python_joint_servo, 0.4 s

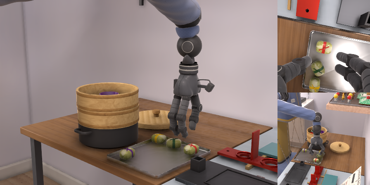R joints 113 62 -128 101 -71 7 -70, 710 -536 91, 0 1 -100, -96 -28 0, 54, tips 0 -39 177, 15 38 178, -15 37 178. Torso joints 669. Base. Camera -120 -1376 471, 59 78 -22, 80 -60 -1
arm.servo_j([1.974, 1.087, -2.231, 1.763, -1.239, 0.126, -1.219])
arm.gripper.move(0.054)
arm.move_thumb(0.000, -0.039, 0.177)
arm.move_index(0.015, 0.038, 0.178)
arm.move_middle(-0.015, 0.037, 0.178)
torso.move(0.669)
base.move(0.000, 0.000, 0.000)

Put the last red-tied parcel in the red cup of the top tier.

arm.servo_j([1.939, 1.094, -2.224, 1.734, -1.220, 0.106, -1.121])
arm.move_middle(-0.015, 0.038, 0.178)
